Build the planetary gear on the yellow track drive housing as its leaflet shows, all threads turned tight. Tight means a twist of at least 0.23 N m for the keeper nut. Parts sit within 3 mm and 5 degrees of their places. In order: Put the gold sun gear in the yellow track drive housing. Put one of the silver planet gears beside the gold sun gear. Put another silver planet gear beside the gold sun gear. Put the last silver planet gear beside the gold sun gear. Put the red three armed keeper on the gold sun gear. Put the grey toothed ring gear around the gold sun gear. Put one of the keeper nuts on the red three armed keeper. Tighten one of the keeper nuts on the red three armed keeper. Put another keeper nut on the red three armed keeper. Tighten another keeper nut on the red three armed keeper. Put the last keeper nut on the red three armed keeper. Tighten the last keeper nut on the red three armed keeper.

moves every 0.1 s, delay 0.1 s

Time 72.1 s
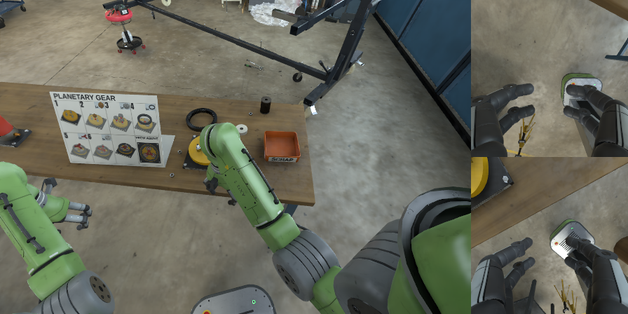C552 R491653332500600501585500447052t519466646i518534647m482533646r482467647e534613273 L377656306500600500597500523045t518530631i518470631m482470631r482530631e429615254 E487553

hold
B498498501
B499494503
B499490506
B498487509
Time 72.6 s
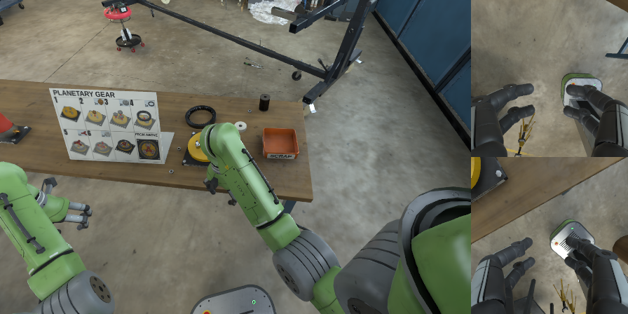C552 R491654331500600500585500447052t519466646i518534647m482533646r482467647e534613271 L377657305500600500597500523045t518530631i518470631m482470631r482530631e430614252 E487553

B497483512
B496479514
B496474517
B496471519
B496467522
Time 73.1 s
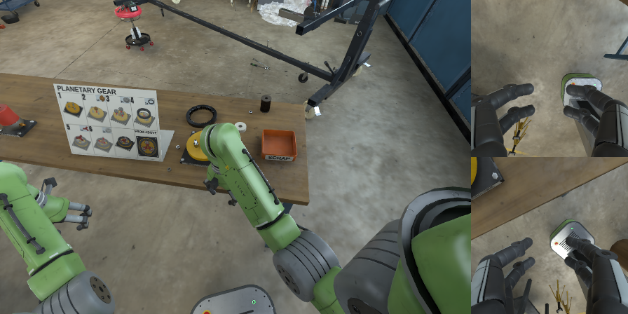C552 R491653332500600500585500447052t519466646i518534647m482533646r482467647e535613272 L377656305500600500597500523045t518530631i518470631m482470631r482530631e430614253 E487553

B495464524
B494460526
B494457528
B494453531
B493450533
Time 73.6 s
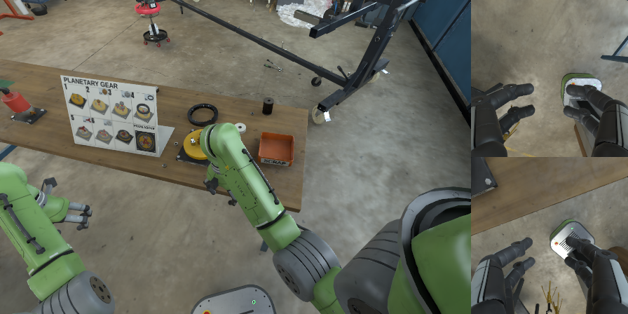C552 R491653332500600500585500447052t519466646i518534647m482533646r482467647e534613272 L377656305500600500597500523045t518530631i518470631m482470631r482530631e430614253 E487553

B493447535
B493445537
B493442539
B492439540
B492437542
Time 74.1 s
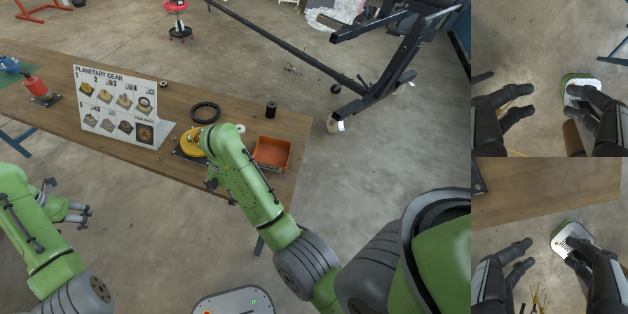C552 R491654332500600500585500447052t519466646i518534647m482533646r482467647e534613272 L377657305500600500597500523045t518530631i518470631m482470631r482530631e430614253 E487553

B492435543
B492433544
B491431545
B491429547
B492428548
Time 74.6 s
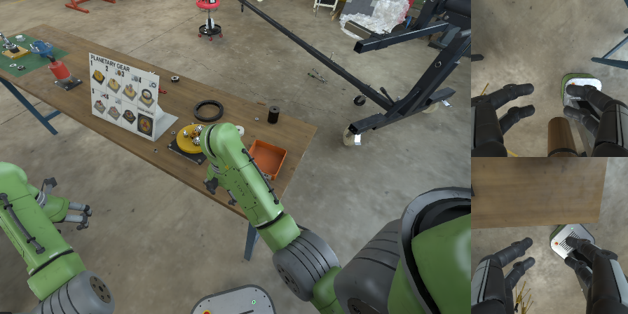C552 R491653332500600500585500447052t519466646i518534647m482533646r482467647e534613272 L377656305500600500597500523045t518530631i518470631m482470631r482530631e430614253 E487553

B492426549
B491425549
B491425549
B491425550
B491424551
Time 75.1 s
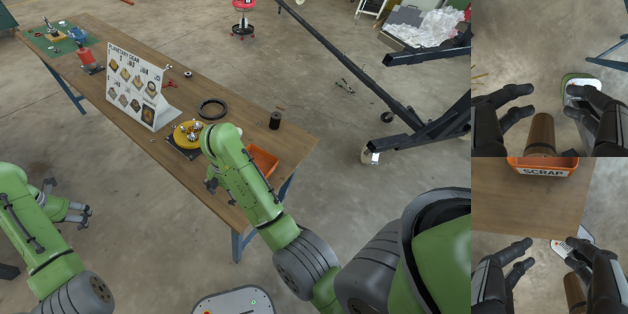C552 R491653332500600500585500447052t519466646i518534647m482533646r482467647e534613272 L377656305500600500597500523045t518530631i518470631m482470631r482530631e429614253 E487553

B491424550
B491424550
B491424550
B491424550
B491425549
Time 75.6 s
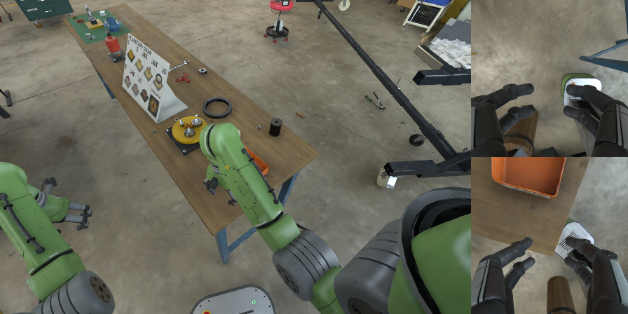C552 R491653332500600500585500447052t519466646i518534647m482533646r482467647e534613272 L377656305500600500597500523045t518530631i518470631m482470631r482530631e429614253 E487553

B492427548
B492428548
B492429547
B491430546
B491432545
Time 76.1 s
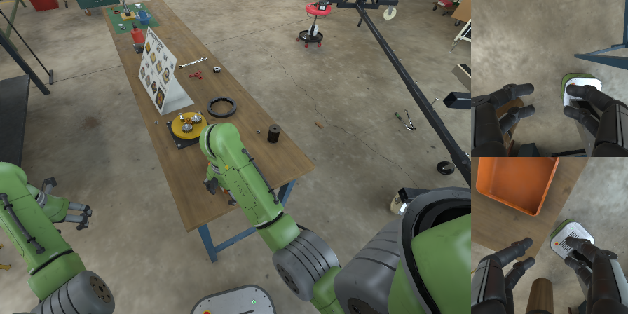C552 R491654332500600500585500447052t519466646i518534647m482533646r482467647e534613272 L377656305500600500597500523045t518530631i518470631m482470631r482530631e429614253 E487553

B492434544
B492437542
B492439540
B493441539
B493444537
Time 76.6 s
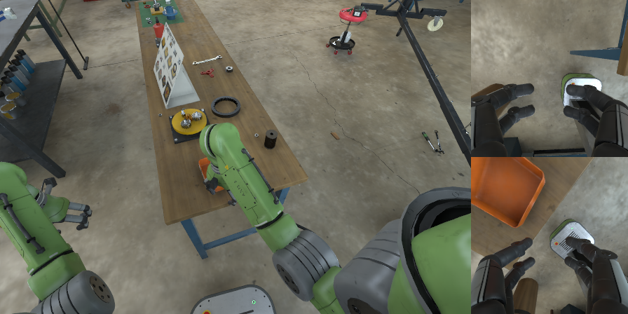C552 R491653332500600500585500447052t519466646i518534647m482533646r482467647e533613272 L377656305500600500597500523045t518530631i518470631m482470631r482530631e429615253 E487553

B493447535
B493450533
B494453531
B494456529
B494460527
